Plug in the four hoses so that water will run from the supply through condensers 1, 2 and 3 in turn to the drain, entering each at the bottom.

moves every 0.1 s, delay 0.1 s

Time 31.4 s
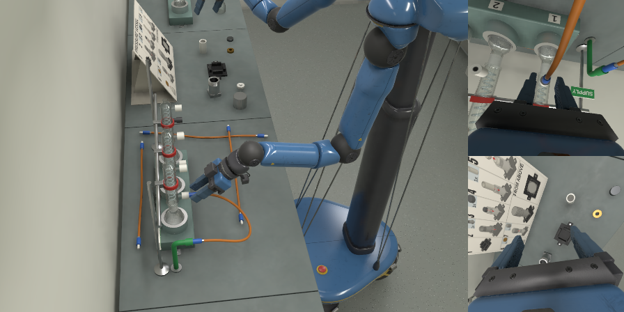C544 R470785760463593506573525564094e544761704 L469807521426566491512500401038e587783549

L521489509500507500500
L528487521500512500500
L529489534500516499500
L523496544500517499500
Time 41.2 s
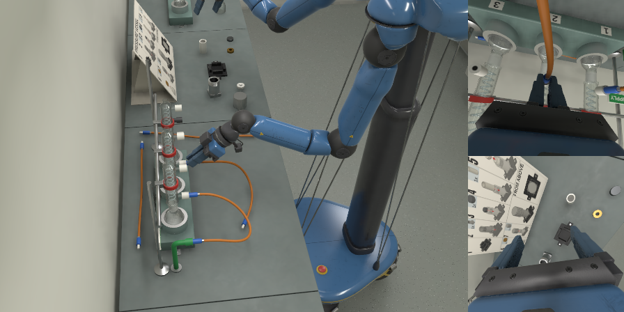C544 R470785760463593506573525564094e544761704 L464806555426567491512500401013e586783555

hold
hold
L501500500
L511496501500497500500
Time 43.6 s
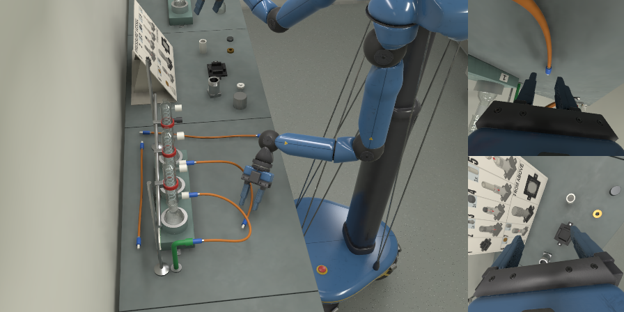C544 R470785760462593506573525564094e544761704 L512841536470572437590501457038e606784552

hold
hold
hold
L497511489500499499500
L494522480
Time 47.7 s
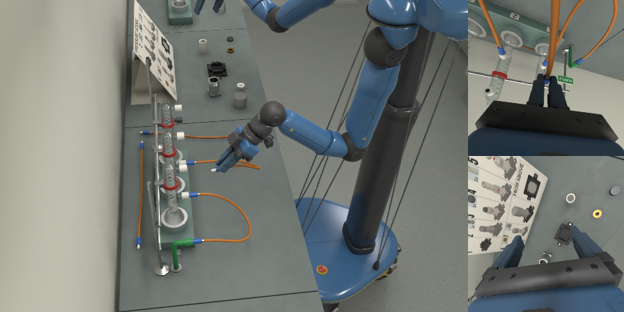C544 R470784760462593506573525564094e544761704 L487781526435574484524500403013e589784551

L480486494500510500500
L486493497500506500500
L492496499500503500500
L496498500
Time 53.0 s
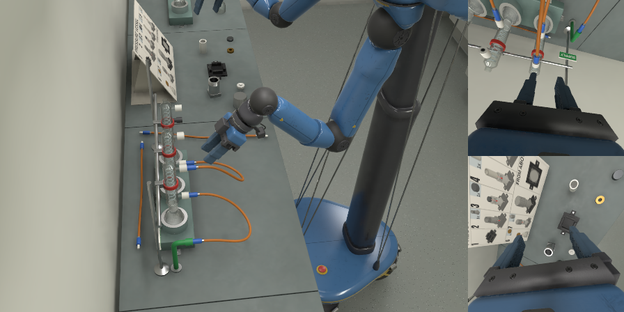C544 R471780746469595503577523560083e546753696 L482759513434574487520500402038e578767544

R504530456495500493470 L531489461499493501500
R504529456496500493500 L530488461499492501500
R505528456496499494500 L530488461500492501500
R506528456495498494500 L530489460500492500500
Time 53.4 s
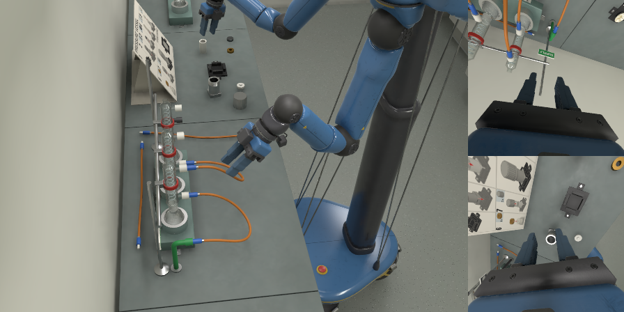C544 R473793726479598497579519558038e549758686 L497754496434572479530500405038e582768541

R507527455495497494500 L530488459499492500500
R507526454496495495500 L529489460499492501500
R507526454496494495500 L526490464500492501500
R508526455495493494500 L522491470500493500500
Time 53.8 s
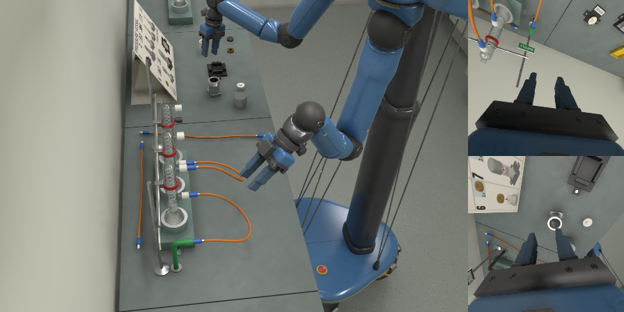C544 R476807703489599489577515561038e554763675 L512749476437571470543500410038e583766533

R510525455495491494500 L516494478499495500500
R511524455496490494500 L511496485499497500500
R513524455496490493500 L506497493
R514523455496490493500
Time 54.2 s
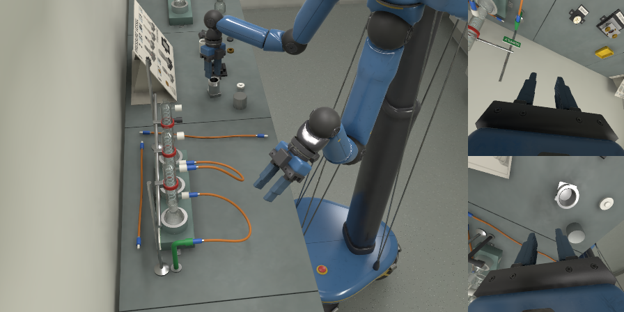C544 R480817686499599483571513569038e556765671 L518746468438571466549500413038e584766530

R517522456496490492500
R521521456496490491500 L500500500
R525519457495490491500
R528518459495490491500
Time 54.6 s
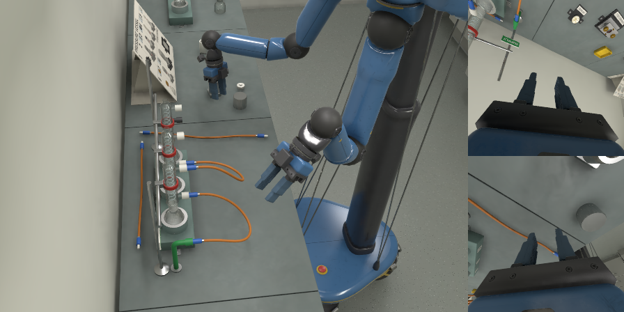C544 R489829663517596478559508580038e559766664 L518746467439571465549500413038e584766529

R533516462496490489500
R537514464496491488500
R539514467496492488500
R540513470497492487500
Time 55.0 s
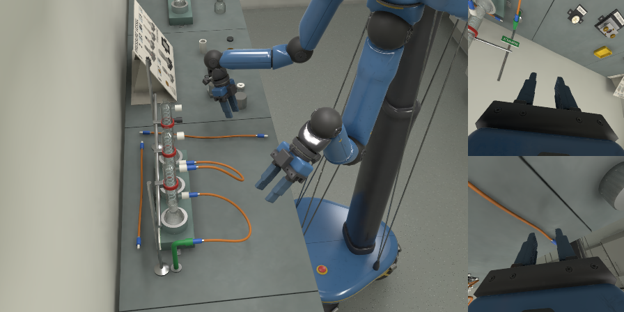C544 R502835648533591476549505587038e561767661 L518746467439571465549500413038e584766529

R534511478497493489500
R526508486498494491500
R517505492499497494500
R508503497499499497500
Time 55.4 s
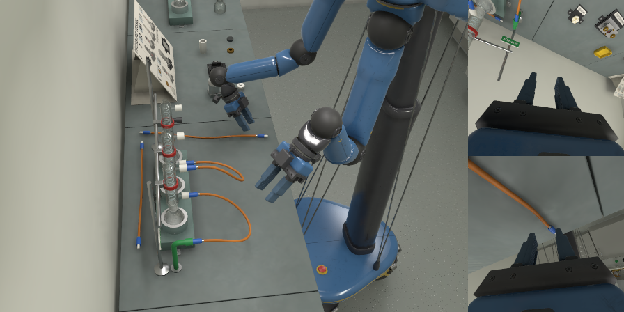C544 R517840638551583478539501592038e563767658 L518746467439571466549500413038e584766530

R504502500499499498500
hold
hold
R500499500
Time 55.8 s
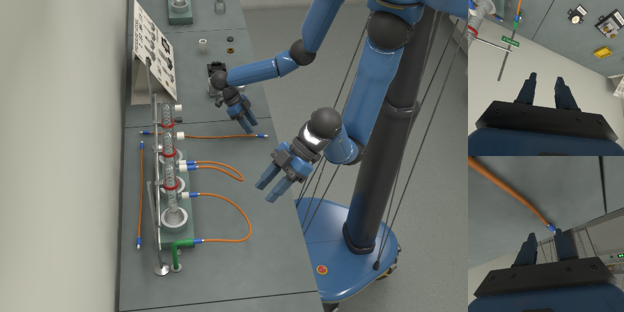C544 R520841637554581478538500593038e563767658 L518746467439571465549500413038e584766530

hold
hold
R511512499
R521523498501499500500
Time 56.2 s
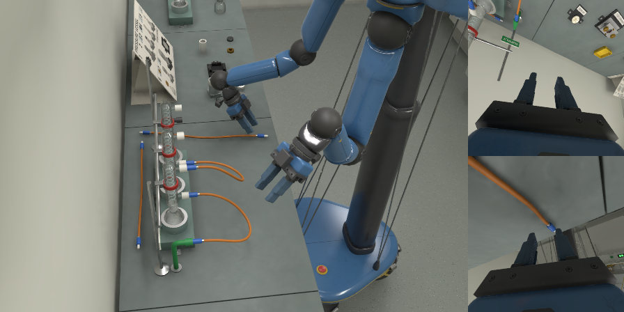C544 R520842637554581478538500593038e563767658 L518746467439571466549500413038e584766530

R520521498
R512513499
R506506500
hold
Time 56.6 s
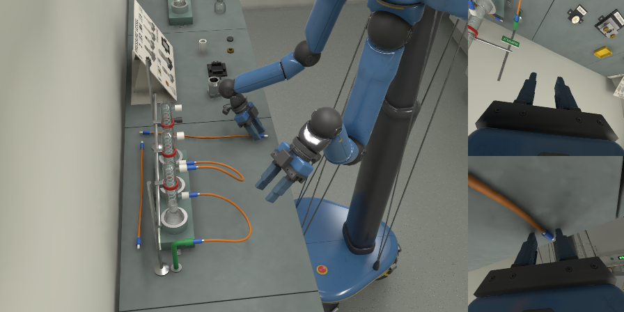C544 R528850636555581479537499593038e567768658 L518746467439571466549500413038e584766529

hold
hold
R500500500500500500462
hold
hold
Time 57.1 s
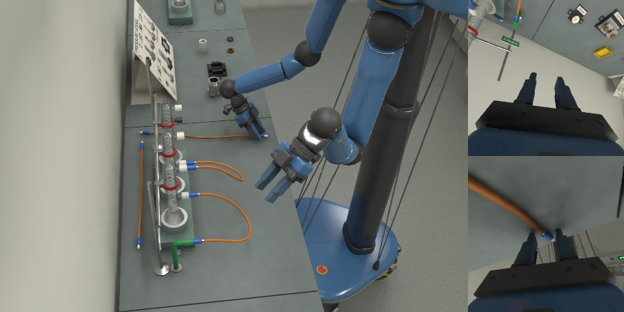C544 R528850636555581479537499593038e567768658 L518746467439571465549500413038e584766529

hold
hold
hold
hold
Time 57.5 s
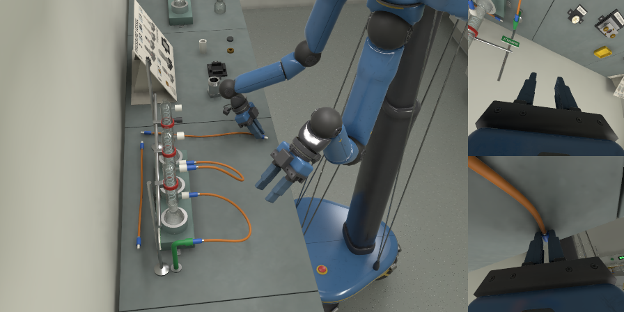C544 R528850636554581479537499593014e567768658 L518746467439571465549500413038e584766529

hold
R500498500500501500500
R499492498500504500500
R498486496500508500500
R496481492500513500500
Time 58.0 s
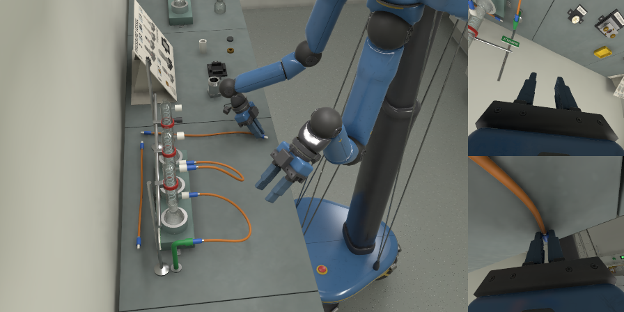C544 R527849636554581477540499592013e568769658 L518746467439571466549500413038e584766529

R494477488500516500500
R492477484499518500500
R490480482499518500500
R489482481500517500500
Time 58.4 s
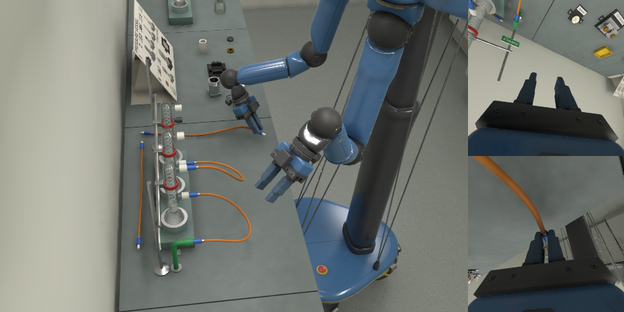C544 R525839631547581465560500580013e574770659 L518746467439571465549500413038e584766530

R488483480500517500500
R487484478500518500500
R487485477500518500500
R486486477500518500500
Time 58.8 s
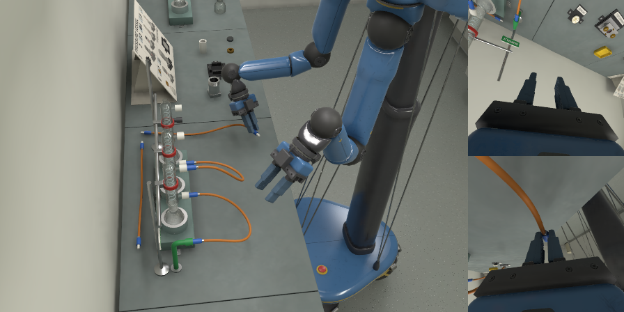C544 R519831620534582453581499558013e577770659 L518746467439571465549500413038e584766529

R485486476500518500500
R485487476500517501500
R486487476500517501500
R486486476499518500500
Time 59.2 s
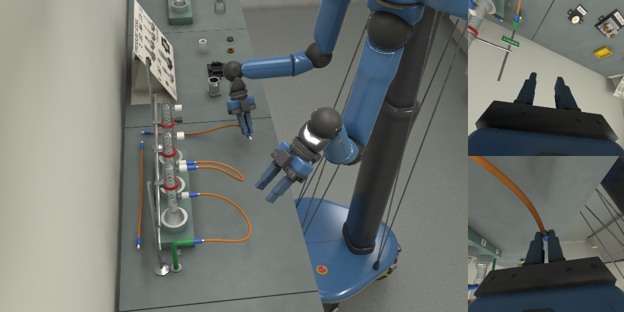C544 R512825610520582447594500534013e578770658 L518746467439571465549500413038e584766530

R486486477499518500500
R487486477500518500500
R487485477500517500500
R487484477500517500500
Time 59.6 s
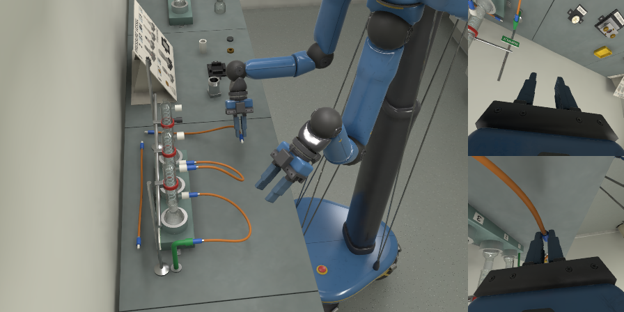C544 R507819600506582443599500511013e579770658 L518746467439571465549500413038e584766530

R487483478500518500500
R488483478500518500500
R489482478499518500500
R489482479499517500500
